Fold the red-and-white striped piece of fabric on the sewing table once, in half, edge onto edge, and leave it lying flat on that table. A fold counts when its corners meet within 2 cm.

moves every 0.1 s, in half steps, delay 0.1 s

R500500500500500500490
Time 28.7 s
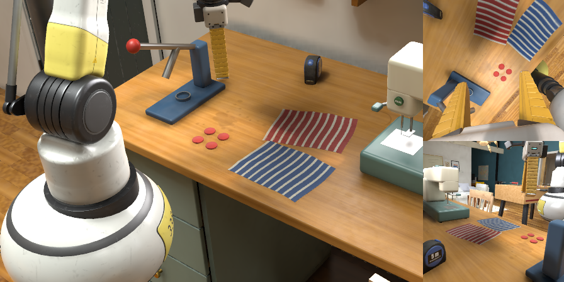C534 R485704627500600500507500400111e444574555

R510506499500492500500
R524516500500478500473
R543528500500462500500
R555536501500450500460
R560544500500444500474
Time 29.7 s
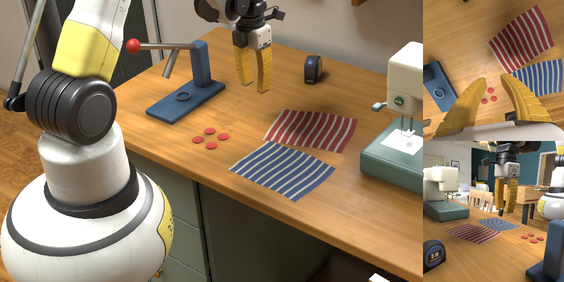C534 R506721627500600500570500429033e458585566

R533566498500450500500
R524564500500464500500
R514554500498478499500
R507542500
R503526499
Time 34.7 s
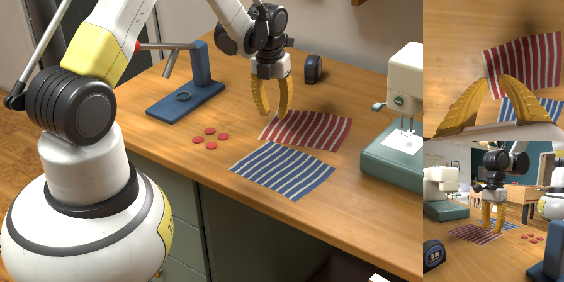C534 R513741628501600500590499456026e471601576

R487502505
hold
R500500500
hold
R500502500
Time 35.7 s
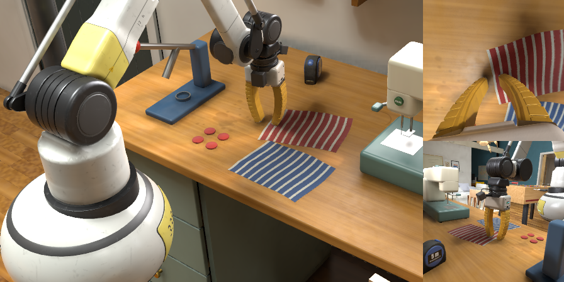C534 R511748629500600500590500456026e471605579

hold
hold
R500504500499500502491
R500502500499500502485
R500504500
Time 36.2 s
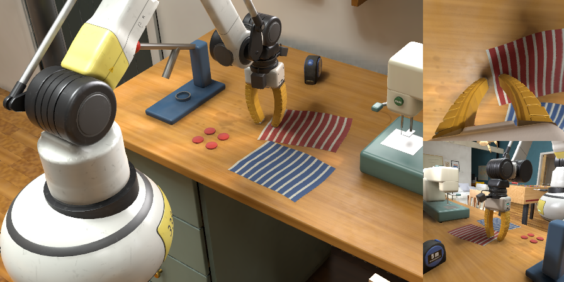C534 R511748629500600499590499456026e471606580

R500504500502500501481
R500506500
hold
R500504500
hold
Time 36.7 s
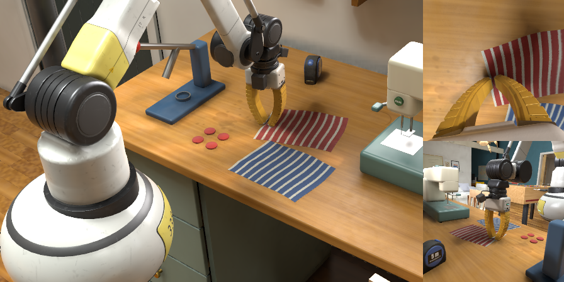C534 R511749629500600500590500456006e472606580

R499504502
hold
hold
R500502500
R503488499
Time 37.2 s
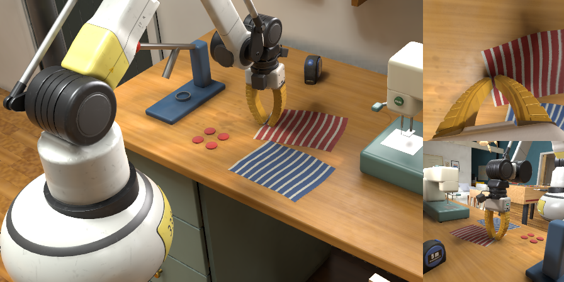C534 R511749629500600500590500456005e472606580

R507474497
R513466495500500500494
R521468490
R533478486
R541490482
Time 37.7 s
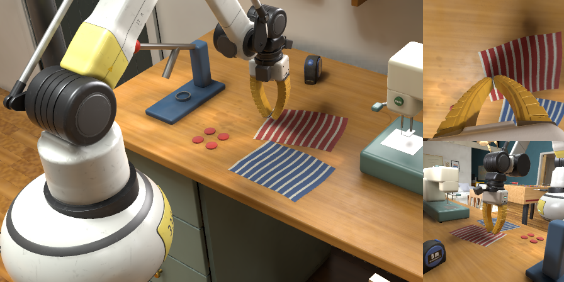C534 R514742627500600500590500457000e471602577

R545498480
R541502482
R525502488
hold
hold
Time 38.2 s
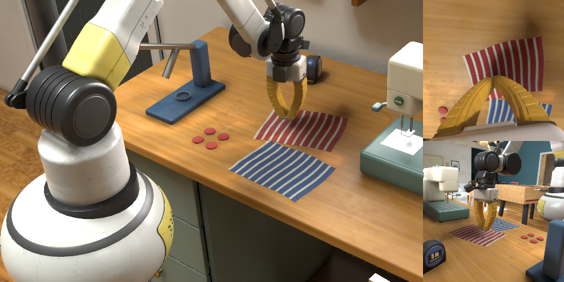C534 R523742623499600500590501457000e475603573

R491496503500500500510
R480492508500500500515
R466494515
R458500520500502500525
R454504522
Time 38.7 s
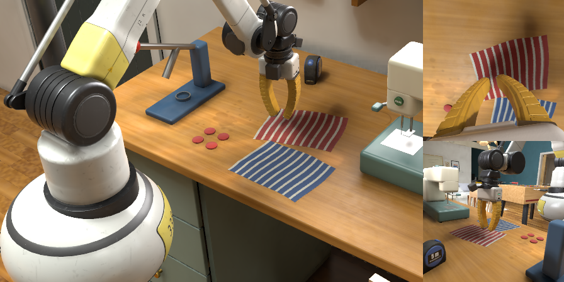C534 R518741626500600500590500456022e473601574

R455504520
R464504517500500500500
R475504512
R488502507
hold
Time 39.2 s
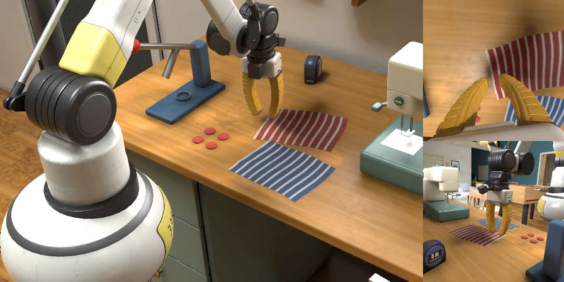C534 R509742630500600500590500456026e468601577

R500500500
hold
R500504500
R498518499
R498532499
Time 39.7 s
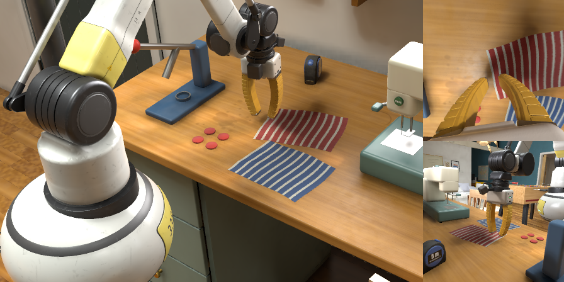C534 R509742630500600500590500456026e468601578

R500534500
R500526500
R500514500
R500506500
hold
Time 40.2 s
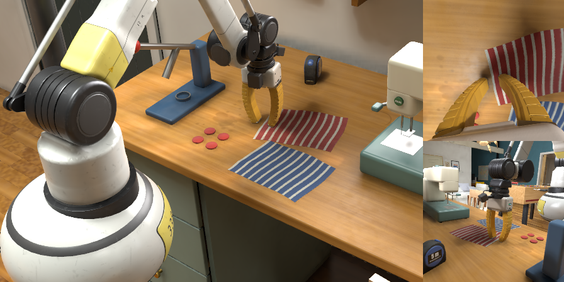C534 R509748630500600500590500456026e470605580

hold
R500504500500498500492
R500502500500498500485
R500504500
R500504500500500500482
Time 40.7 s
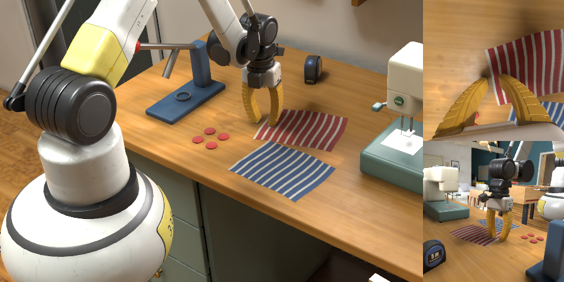C534 R509748630500600500590500456025e470605580

R500506500
hold
R499504502
R499506502
hold
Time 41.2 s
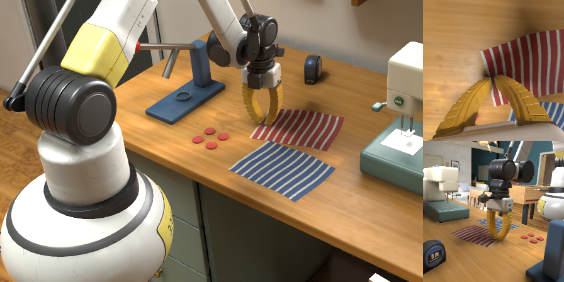C534 R509749630501600500590499456006e470606581

hold
hold
hold
hold
R502504501
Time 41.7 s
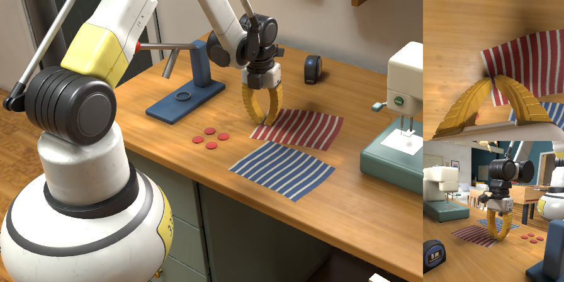C534 R509749630501600500590499456006e470606581

R502502501
hold
R500500500
hold
R500500500500500500495
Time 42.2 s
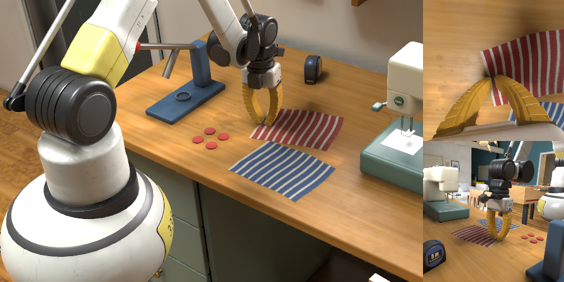C534 R509748630501600500590499456006e470606580

hold
hold
R500500500
hold
hold
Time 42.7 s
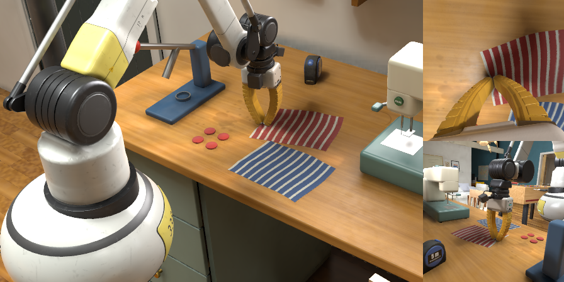C534 R509748630501600500590499456000e470606580

hold
R503488499
R507474497
R513468495
R521472490
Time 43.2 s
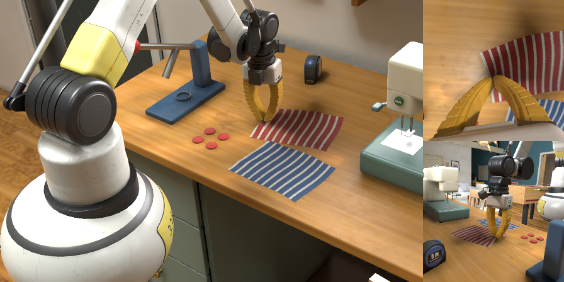C534 R510745629500600500590499456000e470604579

R533480486
R542488480
R545498480
R541504482
R527504489500500500500
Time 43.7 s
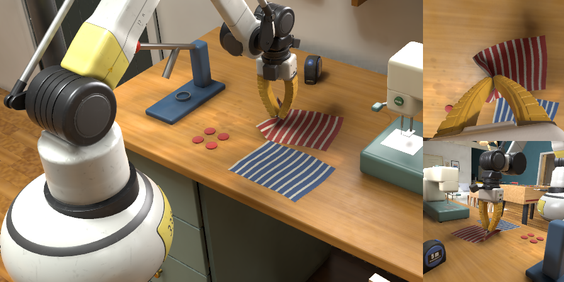C534 R519741625500600500590500456000e472601575

hold
hold
hold
hold
hold
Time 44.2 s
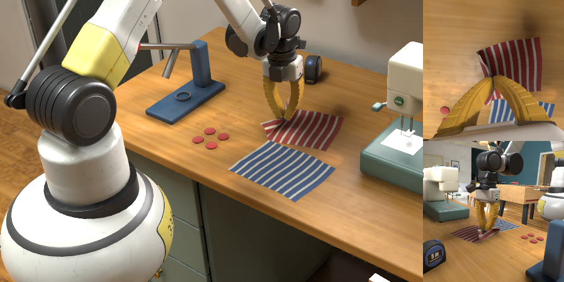C534 R521742624500600500590500456000e474602574

R514502493
R532506485
R549508477
R557508473
R562508472
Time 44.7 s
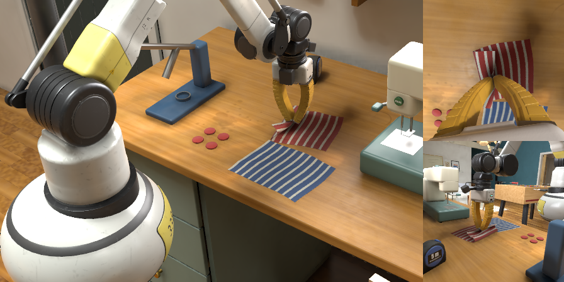C534 R529743621500600500590500456000e477604573

R562506472
R559508473
R553510475
R541512482
R532508485
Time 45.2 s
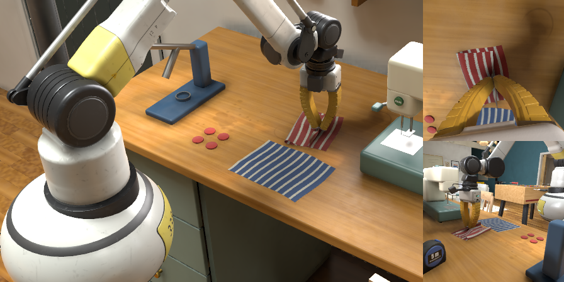C534 R544745614500600500590500456000e485608569

R517504492
R507502497
hold
R500500500
hold
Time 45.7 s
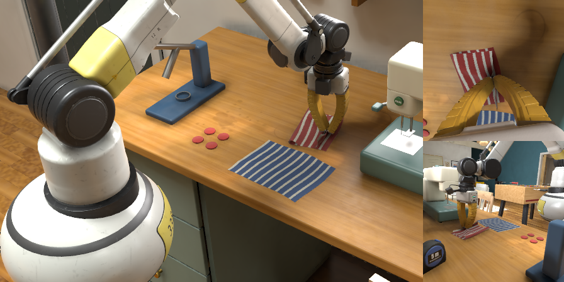C534 R547746613500600500590500456000e487610568

R500500500500500500524
R500500500
hold
hold
hold
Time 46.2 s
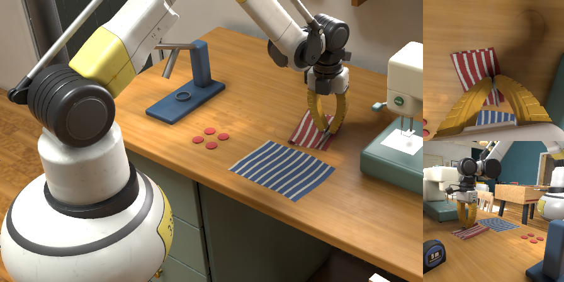C534 R547746613500600500590500456016e487610568

hold
R500496500500500500516
R500472500
R500444500500500500530
R491416503
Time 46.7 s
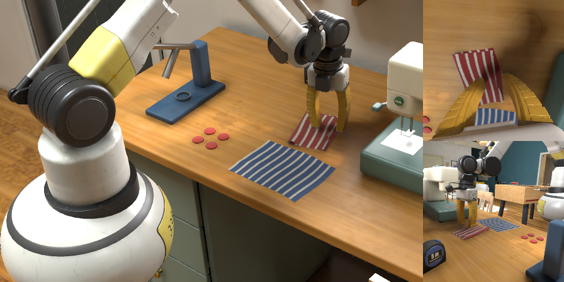C534 R547744613500600500590500456042e486609567

R479402510500500500540
R458404520500500500528
R442414526500500500526
R442438526
R455464520
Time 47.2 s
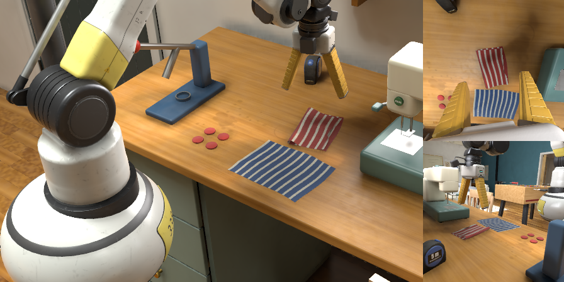C534 R537719617500600500590500456111e474593562

R478484512
R491494506
hold
hold
hold
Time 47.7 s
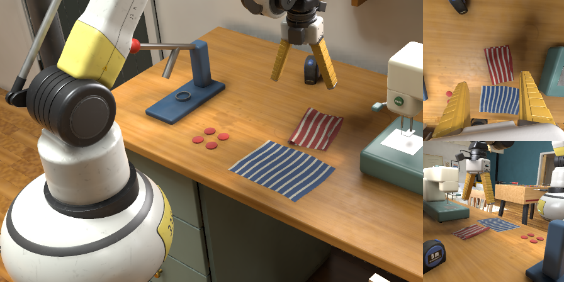C534 R533716619500600500590500456111e470589562

hold
hold
hold
hold
hold
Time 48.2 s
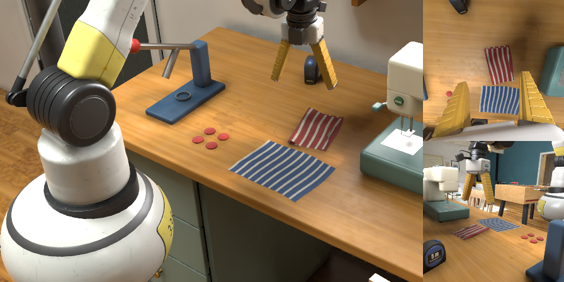C534 R533716619500600500590500456111e470589562

hold
hold
hold
hold
hold
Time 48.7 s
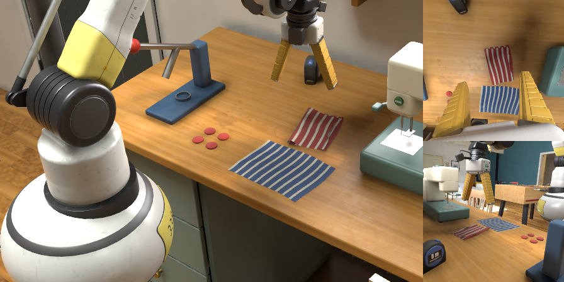C534 R533716619500600500590500456111e470589562

hold
hold
hold
hold
hold
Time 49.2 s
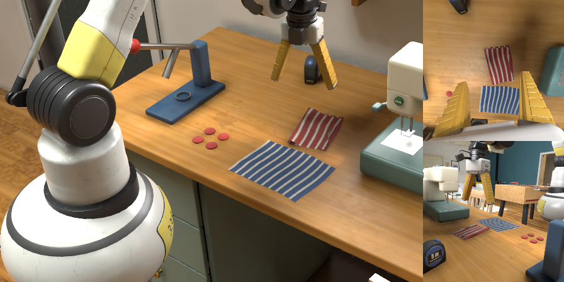C534 R533716619500600500590500456111e470589562

done
